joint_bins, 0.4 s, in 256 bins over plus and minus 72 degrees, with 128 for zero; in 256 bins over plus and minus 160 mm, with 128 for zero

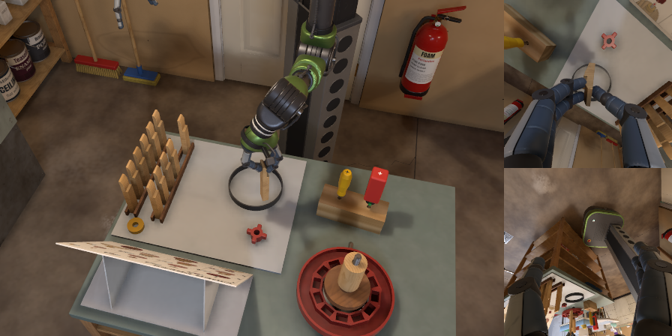R joints 40 0 114 36 -102 144, 389 -379 231, -19 25 -95, -96 -27 12, 126, tips 0 -75 146, 12 74 147, -12 74 147. L joints 39 -4 122 28 -98 133, 378 415 240, -12 2 -99, 95 -29 -12, 6, tips 0 12 145, 12 -11 146, -12 -11 146. Torso joints 837. Base. Camera 802 1046 1233, -32 -51 -80, -85 52 0

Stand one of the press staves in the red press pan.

128 128 128 128 128 128 255 128 128 128 128 128 128 128 128 128 156 138 117 131 127 122 0 128 128 128 128 128 128 128 128 128 128 128 128 128
